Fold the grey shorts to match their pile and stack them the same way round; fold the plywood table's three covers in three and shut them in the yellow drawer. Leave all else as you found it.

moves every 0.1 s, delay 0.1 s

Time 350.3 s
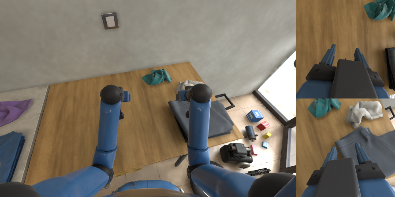C551 R548643365500582557600500501060e551651274 L466643364499582558600500501061e452650274 E499552

hold
hold
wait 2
R500500503 L501501503
R500501507 L503502506500501500500
R500502513499499500500 L505503511499502500500
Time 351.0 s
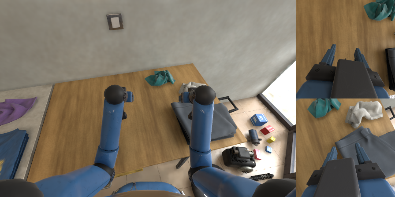C551 R550643365501582557600500499060e552651274 L468643366500582558600500499061e453650275 E500552

R499503518 L507504517499502500500
R499504524499498500500 L509505522499502500500
R499504528499498500500 L511506525499503500500
R500504531499498500500 L513507528499503500500
R500505534499498500500 L514508531499504500500
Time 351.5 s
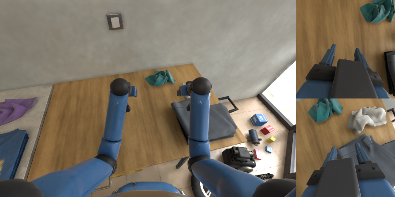C551 R550645378499583555600500502060e552648282 L473646377503583556600500494061e454647282 E500552

R499505536499498500500 L515508533499504500500
R499505538499498500500 L515508534499504500500
R499505538499497500500 L515508535499504500500
R499505538499497500500 L515508535498504500500
R500505537499498500500 L515508533499504500500
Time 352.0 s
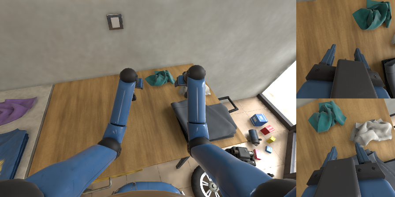C551 R549649401496585553600500508060e552638300 L482652398507585552599500486061e459637299 E500552

R500504535499498500500 L514507531499504500500
R499504532499498500500 L513507529499504500500
R499503529499498500500 L512506527499503500500
R499503525499498500500 L510505522499503500500
R500502520 L508503518
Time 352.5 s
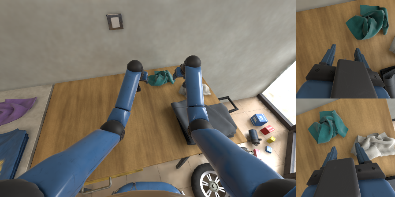C551 R549651417494586550599500511060e552628311 L489656413510587549598500480061e462627309 E500552

R500501513 L505502512500502499500
R499500508500499500500 L504501507
hold
R500499501
hold
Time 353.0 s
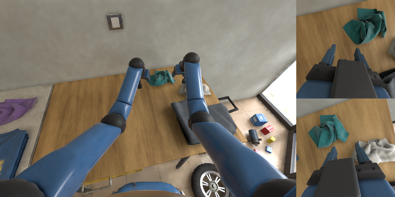C551 R549652422494587549599500513060e552622316 L491657418512587549597500478061e463622314 E500552

hold
L500500500
R500505499e500506500 L500505500e500505500
R500513499e500514500 L500512500e500513500
R500520500e500520500 L500520500e500519500
R500523501e499521500 L500523500e500521500
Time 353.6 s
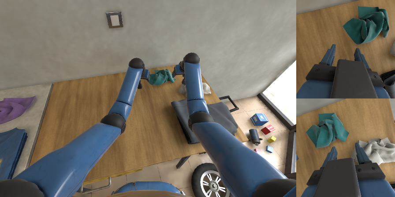C551 R549652422494587549599500513060e552621316 L491657418512587549597500478061e463621314 E500552

R500522500e499521499 L500523500e500521499
R500518499e500520500 L500519500e500520500
R500510500e500515501 L500510500e501515501
hold
hold
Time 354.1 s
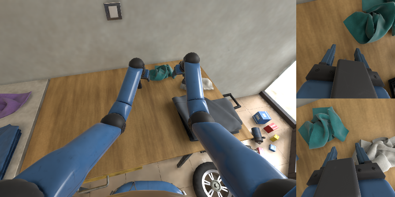C551 R549651423494587550599500513060e552622316 L491656418512587549597500478061e463621314 E500552

R500500499
hold
hold
R499501503501502500500 L497499497
R498501506502503500503 L494497493
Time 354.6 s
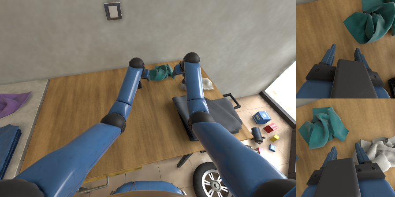C551 R549652423494587550599500512060e552622316 L491657418512587549597500478061e463622314 E500552

R497502510503505500500 L489494488500499500500
R498503513504506500504 L485490483
R497504516505507500500 L481489479500498501500
R497504516505507500500 L479487477
R497505513504505500500 L477486474500498500500
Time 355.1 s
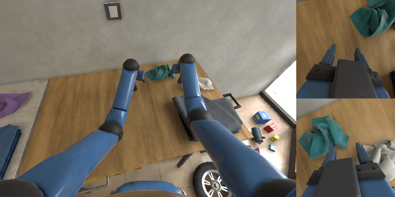C551 R547654431500583556600500500064e550619319 L482651408510586549598500480061e459630307 E500552

R498505511503504500500 L476485472500498500500
R499506508 L475485471499498500500
R500509505501500500503 L475485471499498500500
R500512504 L476486473500498500500
R500513504 L478487475500498500500
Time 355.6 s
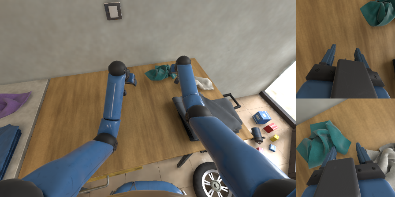C551 R546658435502581559600500497064e549616320 L469644393508586550599500483061e454637300 E500552

R500513504 L480488478499498501500
R500512503 L484490482499498501500
R500510502 L489493488
R500506501 L493496492
R500503500 L497498496
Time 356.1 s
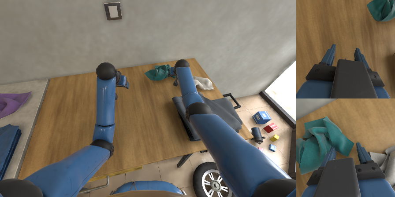C551 R546665437502581559600500497067e549614322 L460638383506587550599501486061e450641295 E500552

L499499499
hold
hold
R500499500500500500484
hold
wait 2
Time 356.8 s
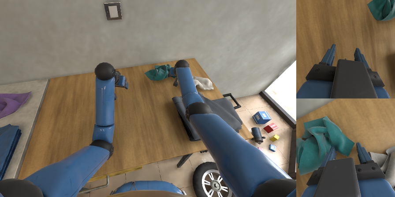C551 R546665437502581559600500497061e549614322 L460638383506587549599501486061e450640295 E500552

hold
hold
R500500500500500500484
hold
hold
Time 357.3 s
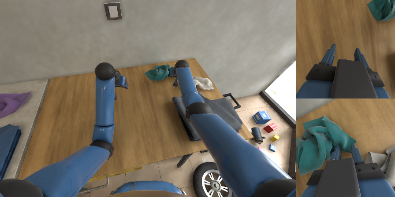C551 R546665437502581559600500497035e549614322 L460638383506587549599501486061e450640295 E500552

hold
R500499499500500500490
R500499499500500500490
R500500500500500500492
hold
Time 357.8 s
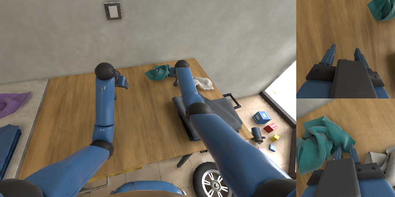C551 R546665437502581559600500497018e549614322 L460638383506587549599501486061e450640295 E500552

R500499500500500500503
hold
hold
R500500500500501500491
R500500500500501500491
R499500500500500500490
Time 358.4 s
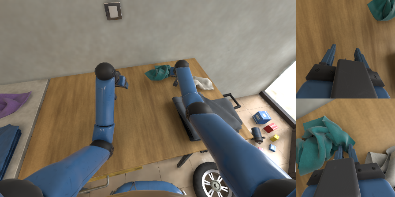C551 R546665437502581559600500496014e549613322 L460638383506587549599501486061e450640295 E500552

R500500499500499500493
R500499499
R500499500500500500495
R500500500500501500495
hold
